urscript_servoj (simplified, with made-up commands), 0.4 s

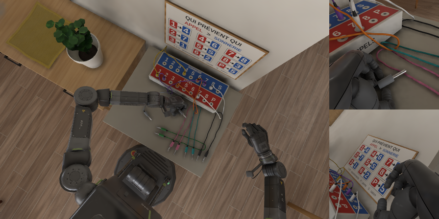R joints 98 46 -123 69 38 52 56, 610 -173 198, 34 72 -60, 25 55 80, 10, tips 17 29 106, 18 65 108, 6 43 74, -10 41 66, -21 39 60. L joints 69 45 -90 93 75 -27 39, 513 94 -4, -16 -48 -86, -95 32 0, 11, tips 18 -29 106, 18 -65 107, 6 -43 74, -10 -40 66, -21 -39 60. Torso joints 272. Base. Camera 339 71 1050, 12 10 -99, 64 -77 0
right: servoj([1.7184, 0.8023, -2.1520, 1.2099, 0.6554, 0.9046, 0.9725])
right: rq_move(227)
right: set_thumb([0.017, 0.029, 0.106])
right: set_index([0.018, 0.065, 0.108])
right: set_middle([0.006, 0.043, 0.074])
right: set_ring([-0.010, 0.041, 0.066])
right: set_little([-0.021, 0.039, 0.060])
left: servoj([1.1993, 0.7906, -1.5699, 1.6182, 1.3113, -0.4753, 0.6795])
left: rq_move(226)
left: set_thumb([0.018, -0.029, 0.106])
left: set_index([0.018, -0.065, 0.107])
left: set_middle([0.006, -0.043, 0.074])
left: set_ring([-0.010, -0.040, 0.066])
left: set_little([-0.021, -0.039, 0.060])
set_torso([0.272])
set_base([0.000, 0.000, 0.0000])

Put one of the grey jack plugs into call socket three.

right: servoj([1.7177, 0.8001, -2.1518, 1.2067, 0.6557, 0.9057, 0.9739])
right: set_index([0.017, 0.065, 0.108])
right: set_ring([-0.010, 0.041, 0.065])
right: set_little([-0.022, 0.039, 0.059])
left: servoj([1.1940, 0.7880, -1.5731, 1.6122, 1.3094, -0.4729, 0.6780])
left: rq_move(245)
left: set_thumb([0.017, -0.033, 0.106])
left: set_index([0.018, -0.059, 0.108])
left: set_middle([0.006, -0.044, 0.075])
set_base([0.000, 0.000, -0.0002])
